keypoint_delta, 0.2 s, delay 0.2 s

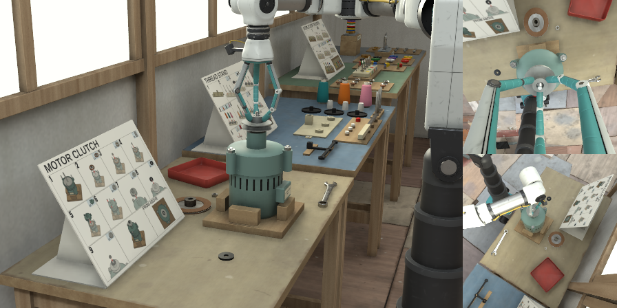R 69 410 1665, 0 100 0, 86 0 52, 28, tips 0 -20 199, 18 10 199, -18 10 200. Base. Camera 696, 0 29 96, 100 -1 0

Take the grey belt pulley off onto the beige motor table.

R501429496512500507486500491t500512497i484492494m517490494 B500500500
